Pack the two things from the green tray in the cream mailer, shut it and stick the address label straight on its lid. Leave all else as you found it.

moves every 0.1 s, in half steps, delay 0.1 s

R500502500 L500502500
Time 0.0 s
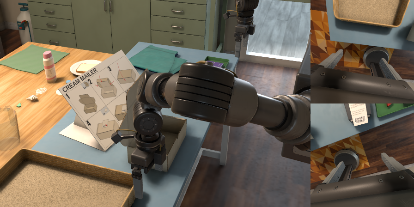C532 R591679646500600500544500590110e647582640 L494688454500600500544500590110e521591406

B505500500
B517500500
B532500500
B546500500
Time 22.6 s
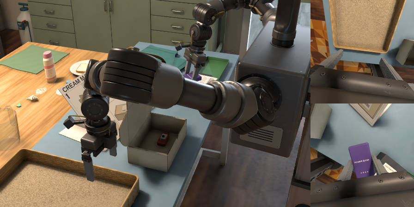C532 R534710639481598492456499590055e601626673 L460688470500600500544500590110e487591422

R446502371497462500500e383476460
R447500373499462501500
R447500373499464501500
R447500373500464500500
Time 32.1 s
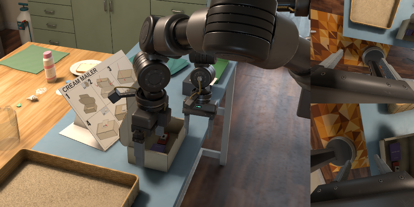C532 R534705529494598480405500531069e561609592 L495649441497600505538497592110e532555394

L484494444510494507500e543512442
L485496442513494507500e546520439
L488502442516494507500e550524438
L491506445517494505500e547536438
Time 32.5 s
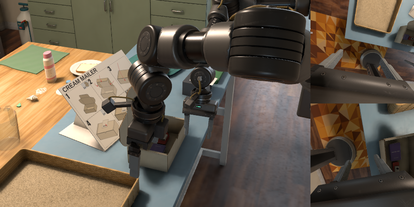C532 R534705530494598480405500531069e561609592 L492647430492599513535491593110e540558383

L494514451519496506500e546546439
L496522458520500505500e543554442
L498532468521502506500e539564446
L495538479524504506500
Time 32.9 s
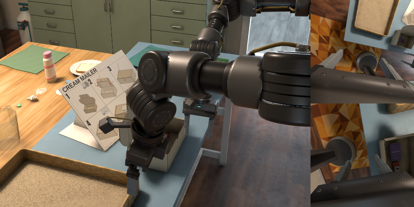C532 R534705529494598480405500531069e561609592 L491650420488596526534479592110e549568370

L496546496524508506500
L495550511524512506500e513586471
L492554529526516508500e504592481
L490554546527520509500e495596490
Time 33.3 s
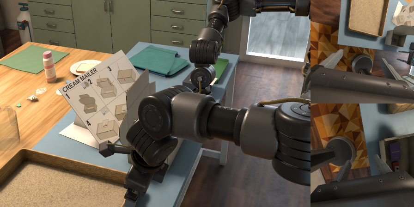C532 R534705529494598481405500531069e561609592 L490659420486589543540465585110e554584362

L488554565527524509500
L486548583526526510500e471590514
L486546597523530511500e457588528
L484538611522534515500e450578538
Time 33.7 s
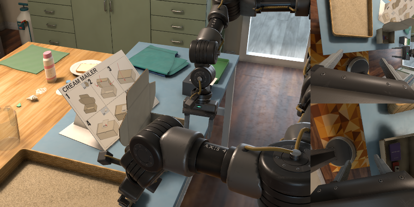C532 R534705529494598481405500531069e561609592 L487669433490579561556454569110e551604362

L487528619519538515500e439564550
L490522625516538515500e434552559
L494514626513540515500e430536566
L497510623510540518500e430520569
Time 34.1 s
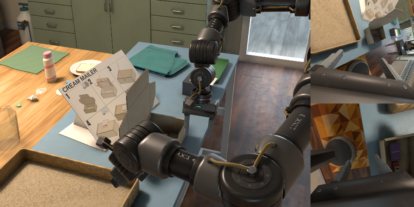C532 R534705529494598481405500531069e561609592 L485674456499570571575453546110e539618371

L500502620506542520500e432506573
L502498612503542520500e430494577
L505494603499542521500e436482577
L504490592496540521500e437472578
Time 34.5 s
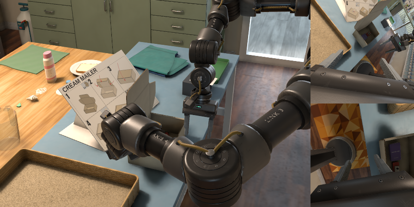C532 R534705529494598481405500531069e561609592 L485674479512568573591463520110e525621386

L503488582494538521500e444462577
L501486569494536521500e447454574
L499484559491534522500e457446569
L497484550491530522500e464444562
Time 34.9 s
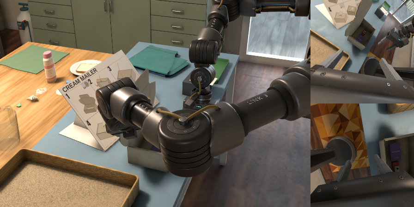C532 R534705530494598481405500531069e561609592 L485671495520572566597477496110e514615401

L494484541488528522500e474444560
L493484531489524520500e478446550
L490482526488522519500e480444550
L489484517489520517500e484452540
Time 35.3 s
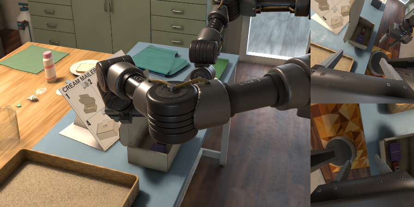C532 R534705530494598481405500531069e561609592 L484668503520580557597490479110e508605413

L489484515491516516500e490456534
L490490510492512512500e492458526
L490490507493510510500
L493492504495508509500
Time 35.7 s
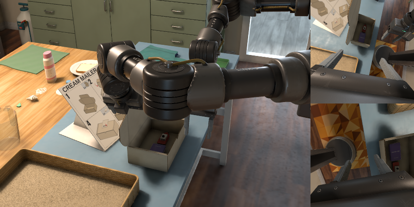C532 R534705530494598481405500531069e561609592 L482665505518585550595497469110e506597420

L496494502
L499500501499502501500
hold
L500502500
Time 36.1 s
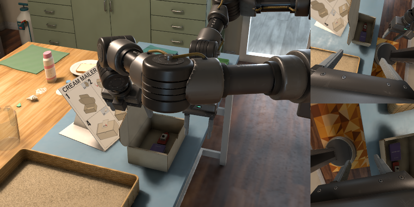C532 R534705529494598481405500531069e561609592 L481664506517586547594500466110e505594423

hold
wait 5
R490490543497500500460 L514536524499500501460
R480480583493500502500 L526570549499500501460
R473472614492502503500 L529592563500500500460
